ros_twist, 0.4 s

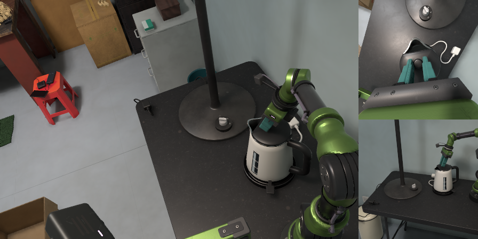R 310 -24 244, 28 19 -94, 56 -83 0, 25. Camera -231 280 1012, 66 -6 -75, -30 -94 -19

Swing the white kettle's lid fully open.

twist: {linear: {x: -0.002, y: -0.001, z: 0.007}, angular: {x: 0.00, y: -0.01, z: 0.00}}
gripper: {position: 0.021}
